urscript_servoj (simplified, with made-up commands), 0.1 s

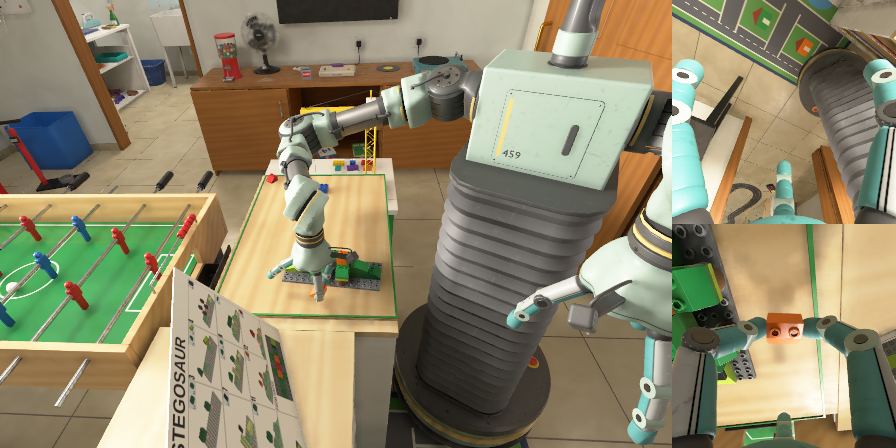R joints 58 60 -69 108 -140 106 -157, 428 -342 66, 0 1 -100, 98 -21 0, 92, tips 0 -24 146, 21 13 147, -98 57 126. L joints 111 26 -98 81 -110 117 -74, 530 137 340, 0 0 -100, 0 -100 0, 142, tips 0 82 147, 71 -41 147, -71 -41 147. Torso joints 371. Base. Camera 862 31 708, -64 -45 -62, -54 84 -5
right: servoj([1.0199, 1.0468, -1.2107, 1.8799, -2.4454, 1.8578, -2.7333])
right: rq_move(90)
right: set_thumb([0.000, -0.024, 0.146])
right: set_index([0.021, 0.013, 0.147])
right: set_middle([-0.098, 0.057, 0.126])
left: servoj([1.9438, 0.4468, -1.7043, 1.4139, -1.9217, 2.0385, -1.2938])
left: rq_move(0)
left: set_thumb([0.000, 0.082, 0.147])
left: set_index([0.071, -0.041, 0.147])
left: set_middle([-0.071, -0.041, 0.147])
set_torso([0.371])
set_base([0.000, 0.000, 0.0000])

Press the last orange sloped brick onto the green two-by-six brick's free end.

right: servoj([1.0148, 1.0483, -1.1997, 1.8788, -2.4438, 1.8698, -2.6835])
right: rq_move(117)
right: set_thumb([0.000, -0.019, 0.145])
right: set_index([0.015, 0.005, 0.144])
right: set_middle([-0.097, 0.057, 0.127])
set_base([0.000, 0.000, 0.0003])
